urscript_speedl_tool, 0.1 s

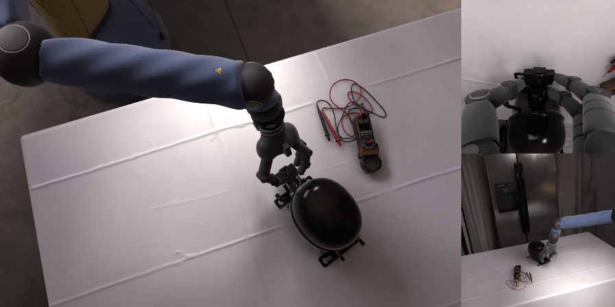R 155 995 274, 31 89 -35, 81 -6 58, 51, tips 0 -37 176, 15 41 178, -15 30 177. Camera 1827, 0 95 31, 100 0 0

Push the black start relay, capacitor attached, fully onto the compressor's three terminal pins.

speedl(in_tool([0.019, -0.001, -0.163, 0.00, 0.00, 0.00]), a=5)
rq_move(140)
set_thumb([0.000, -0.072, 0.005])
set_index([0.000, 0.067, 0.000])
set_middle([0.000, 0.097, 0.005])
